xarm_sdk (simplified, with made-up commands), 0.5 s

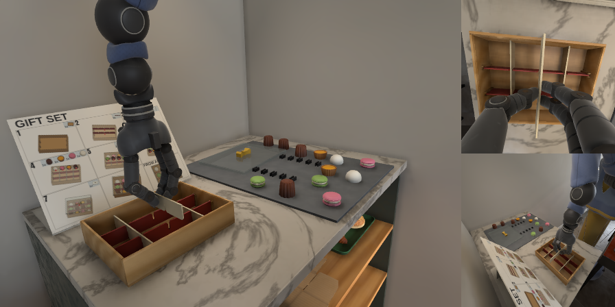R 365 -704 952, -4 -3 -100, -82 -57 5, 0, tips 0 -8 176, 15 11 177, -15 11 178. Base. Camera 308 -107 1225, -18 -94 -30, -98 21 -6
arm.set_servo_cartesian([364.7, -704.4, 951.8, 177.1, 0.2, -55.5])
arm.set_gripper_position(0)
arm.move_thumb(0.0, -8.1, 175.8)
arm.move_index(15.2, 11.2, 177.5)
arm.move_middle(-15.2, 11.0, 177.6)
base.move(0.0, 0.0, 0.0)

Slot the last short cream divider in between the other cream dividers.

arm.set_servo_cartesian([363.0, -702.2, 930.1, 177.1, 0.3, -55.5])
arm.move_thumb(0.0, 13.4, 164.3)
arm.move_index(15.2, -7.7, 168.5)
arm.move_middle(-15.2, -7.8, 168.9)
